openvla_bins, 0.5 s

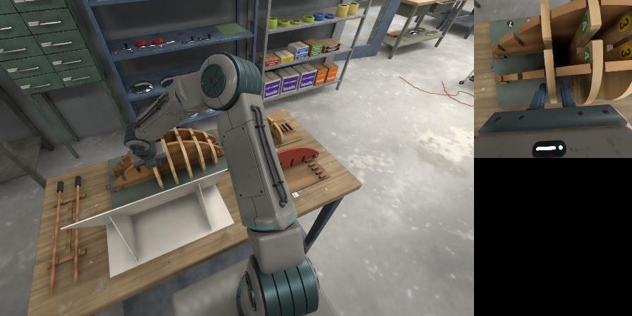R -314 25 832, -15 39 91, 91 -31 28, 28. Base. Camera 1610, 0 -67 -74

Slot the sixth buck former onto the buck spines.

128 118 117 130 127 129 65 128 128 128
